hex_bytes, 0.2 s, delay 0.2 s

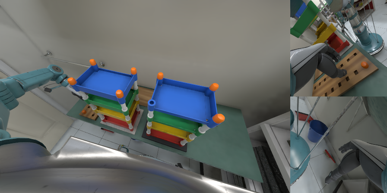R 239 859 -40, 5 100 3, -14 -2 99, 96, tips 15 -12 123, 21 106 124, 4 106 125. L -394 534 371, 5 100 -1, -95 5 32, 40, tips 15 -19 124, 21 -74 125, 4 -74 125. Base. Head 14 53. Camera 1459, 0 80 60, 100 0 0

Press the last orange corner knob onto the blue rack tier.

8008008008008008000008008008008008008008008008008C88488AC80080080095A800800800800800800800800800800800800800800
